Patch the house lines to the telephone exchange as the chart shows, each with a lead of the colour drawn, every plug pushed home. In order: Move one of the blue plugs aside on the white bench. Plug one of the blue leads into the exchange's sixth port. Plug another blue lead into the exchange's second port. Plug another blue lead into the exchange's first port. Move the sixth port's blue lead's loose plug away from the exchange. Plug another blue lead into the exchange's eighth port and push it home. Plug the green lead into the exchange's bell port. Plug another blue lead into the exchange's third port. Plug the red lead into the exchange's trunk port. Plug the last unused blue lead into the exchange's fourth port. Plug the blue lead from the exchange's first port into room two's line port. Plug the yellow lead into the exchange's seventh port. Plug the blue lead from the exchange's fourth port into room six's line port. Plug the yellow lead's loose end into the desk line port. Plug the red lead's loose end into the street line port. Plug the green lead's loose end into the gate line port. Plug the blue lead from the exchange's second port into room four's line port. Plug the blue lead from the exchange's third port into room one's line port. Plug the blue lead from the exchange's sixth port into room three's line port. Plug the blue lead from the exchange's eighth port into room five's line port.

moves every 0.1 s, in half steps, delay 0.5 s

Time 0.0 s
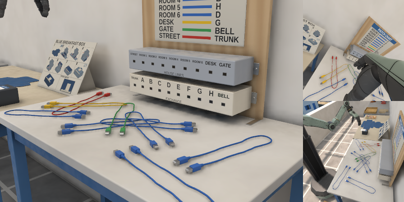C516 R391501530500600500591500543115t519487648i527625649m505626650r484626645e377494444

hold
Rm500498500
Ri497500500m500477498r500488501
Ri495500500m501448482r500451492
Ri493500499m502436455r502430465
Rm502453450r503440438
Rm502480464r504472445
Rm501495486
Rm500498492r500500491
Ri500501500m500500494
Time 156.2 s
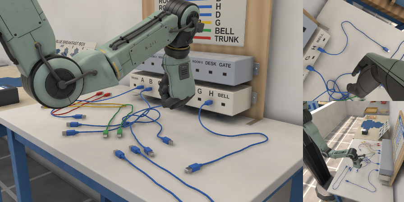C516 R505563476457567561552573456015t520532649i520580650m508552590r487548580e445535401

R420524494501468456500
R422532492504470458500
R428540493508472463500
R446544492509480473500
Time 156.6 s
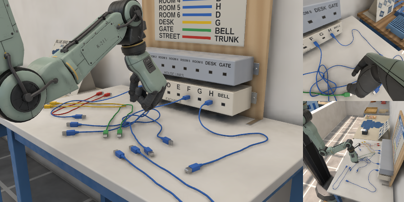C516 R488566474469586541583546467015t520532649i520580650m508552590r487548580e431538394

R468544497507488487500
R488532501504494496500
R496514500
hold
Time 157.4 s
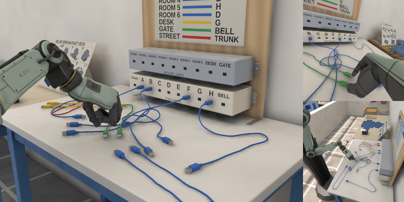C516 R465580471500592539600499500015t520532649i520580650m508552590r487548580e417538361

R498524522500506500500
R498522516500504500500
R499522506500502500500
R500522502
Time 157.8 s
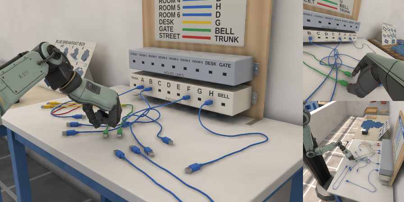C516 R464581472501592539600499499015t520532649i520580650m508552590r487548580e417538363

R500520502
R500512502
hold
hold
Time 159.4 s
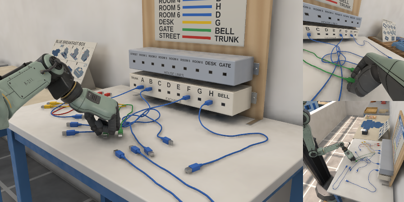C516 R464588477502592539600500495009t520535649i521573650m508552590r487548580e418539367

Rt500513496i501491496m500500497r500500497
Rt501519494i503486494m500499496r500500496
Rm500500496
Rm500500496r500500497
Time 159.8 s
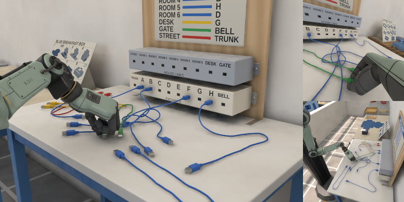C516 R464588477502592539600500495005t520536650i522568651m508552590r487548580e418539367

Rm500500496r500500497
Rm500500496r500500497
Rm500500496r500501497
Rt500517495m500500496r500501497
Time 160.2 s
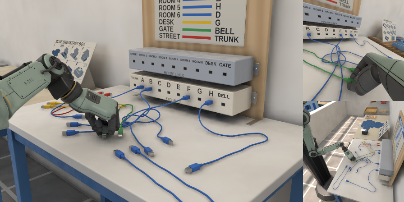C516 R464589477502592539600500495002t521537649i522566650m508552586r487548577e418539367

R504510502488496499500t500515496i501490496m500500496r500501497
R504508504478492498500t500514497i501491497m500501497r500501497
R503506506468486497500t499513497i500492497m500501498r500501497
R503506506460482496500t499512497m500501498r500501498
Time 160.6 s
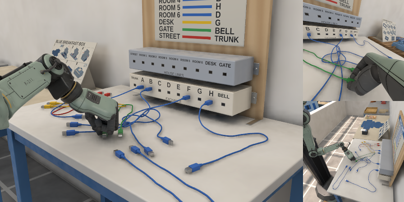C516 R464589477502592539600500495002t521538649i523566650m508552582r487548573e418539367

R501506506456482493500t498511497i501492498m500501499r500502499
R499506506457480491500t498510497
R499508506457480491500
R500508504457480490500t497508498i501491497
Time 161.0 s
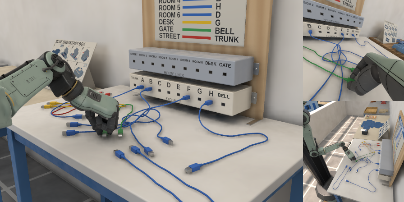C516 R464589477501595530600499500003t522538649i522567650m508553577r487550569e419539373

R498510504459480490500
R498512504459480488500
R496514502457480486500
R496516500457480484500
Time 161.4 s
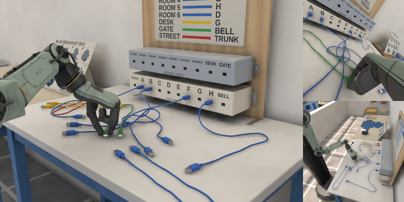C516 R464588478504600500599496515003t522539649i522568651m508554576r487552568e421540386

R496516500459480484500
R496514502462480482500t502505499
R494516499462480480500
R494516499464480480500
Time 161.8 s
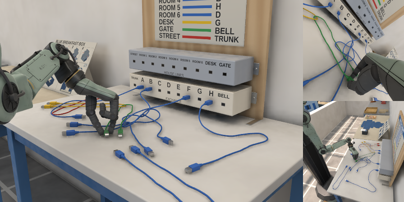C516 R464588479513596476596494528002t521540649i521569651m508554576r487552568e422539394

R496514498471484485500
R498512496479488490500
R500510496488494495500
Rt504507498
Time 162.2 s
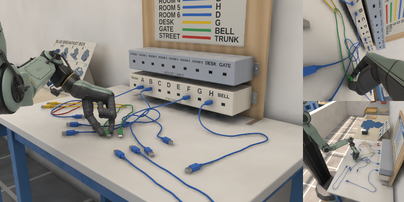C516 R463589479533580450589492546003t517540648i521569651m508554576r487552568e420537406

hold
hold
R505484494t504511497i502486495m500500501r500499500
R507462495t505515496i503483494
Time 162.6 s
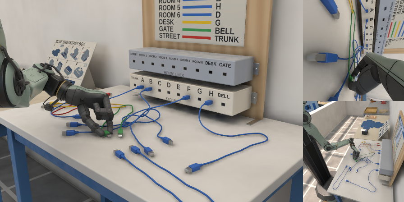C516 R463589479547565440582492556003t518540649i521569651m508554576r487552568e419536410

R508446499t502513497i502486495
R510442501500498502500t502512497i502488495m500500499
R518442504499494506500t502510497i502490496
R529442507499488510500t502512497i502488496
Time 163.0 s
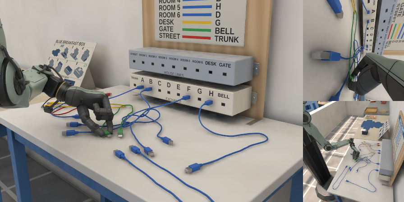C516 R463589479547564440582492557003t519539648i522568650m508554576r487552568e419536410

R549432511496480516500t502514496i502487495
R567420515494474521500t502515496i502485495
R577414518493468525500i503484494
R581412518493462525500t503516495
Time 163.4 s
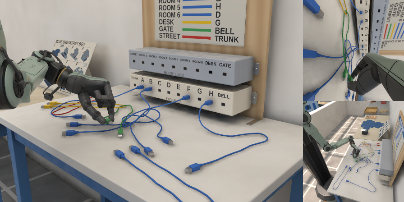C516 R465577479547565441581494558003t520539649i522567650m508554576r487551568e419536407

R583416519494456523500
R585418519496454524500
R583432515500452522500
R579450510504450519500
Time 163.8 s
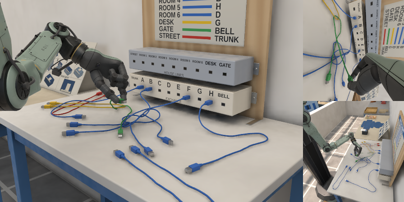C516 R479559483546571447568509573003t520539649i522567650m508554575r487551568e424536407

R578462508508450517500
R576472506511448513500
R576484504513448507500
R578496500518448504500
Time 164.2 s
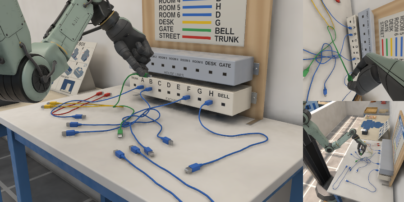C516 R498542488549579462536522591002t520539649i522568650m508554575r487551568e435533414

R579510496522446500500
R581524490523446496500
R578538482523452492500
R573550475523460488500
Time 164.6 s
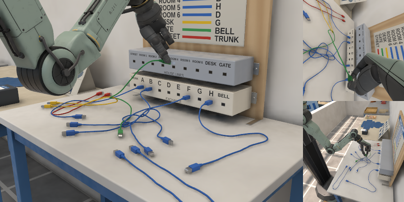C516 R513536491551585484501518598002t520539649i522568650m508554575r487551568e445531416

R567560471524464486500
R562566468522468484500
R558570468522470484500t502513497i502487495
R549570477520476486500t502514496i502485494
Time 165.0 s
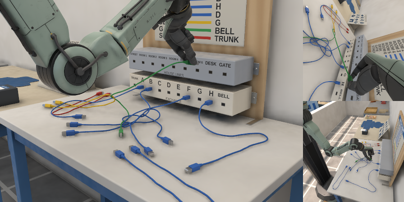C516 R533539491551583522458502591002t520539649i522568650m508554575r487551568e458529408

R535568490513482489500t502513497i502486495
R517566506507490493500t502515496i502485495
R502562522502496496500i502484494
R493556525
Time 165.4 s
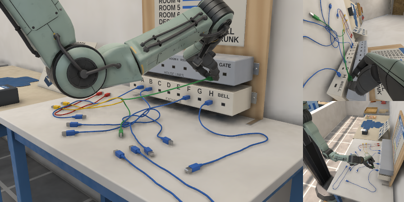C516 R545551486551573546438494578002t520539649i522568650m508554575r487551568e463528403

R492548523
R494532516
R497512506
Rt502513496i502487495
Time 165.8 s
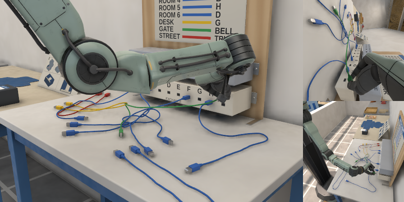C516 R552565486549565558429491570003t520539649i522568650m508554575r487551568e468526401

Rt502509498i501491497r500501499
Rt501507498i501493497
Rm500500501r500500501
hold
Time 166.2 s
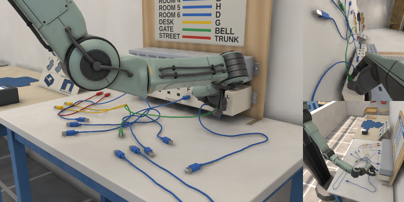C516 R551574490550565558429492570003t520539649i522567650m508554575r487551568e469525403

Ri501492498
hold
hold
hold
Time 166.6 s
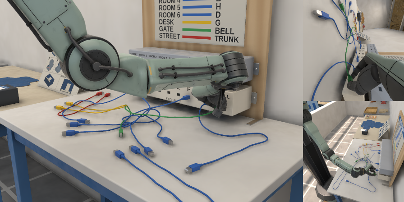C516 R551574490550565558429492570003t520538649i522568650m508554575r487552567e469525403

R500498502498500500500
R502498502494498501500
R502498502494498501500
R502498504494500501500
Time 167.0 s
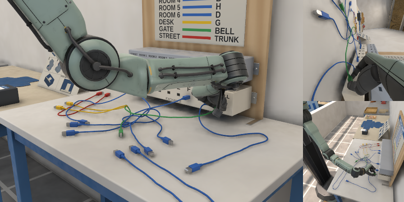C516 R551574490550565558429492570004t520538649i522568650m508554576r487552568e469525403

R502500504492500501500
R502498504492498499500
R500498502494498499500
R502498502494500499500
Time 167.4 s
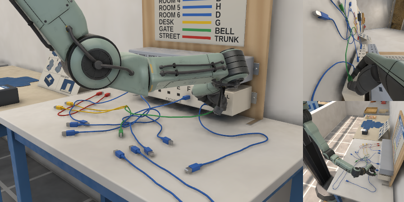C516 R551574491549567556428494569004t520538649i522568650m508554576r487552568e470524404

R502498502496500500500
hold
hold
hold
